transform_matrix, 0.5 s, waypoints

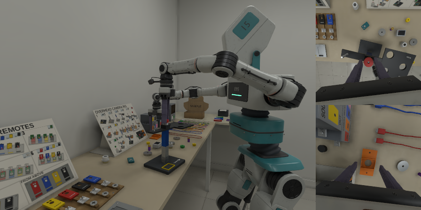R 538 -467 60, 0 0 -100, -88 48 0, 86. L 536 31 238, 3 4 -100, -32 -95 -5, 44. Base. Camera 658 953 429, -9 -99 -12, -100 9 0
right matrix: -0.481 -0.877 -0.004 0.538 -0.877 0.481 -0.003 -0.467 0.005 0.002 -1.000 0.060; gripper: 0.086
left matrix: 0.946 -0.323 0.029 0.536 -0.324 -0.945 0.039 0.031 0.015 -0.046 -0.999 0.238; gripper: 0.044
base: 0.000 0.000 0.000

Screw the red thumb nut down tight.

right matrix: -0.475 -0.880 -0.005 0.539 -0.880 0.475 -0.004 -0.467 0.006 0.003 -1.000 0.060
left matrix: 0.739 0.673 0.035 0.536 0.672 -0.740 0.039 0.030 0.052 -0.005 -0.999 0.238
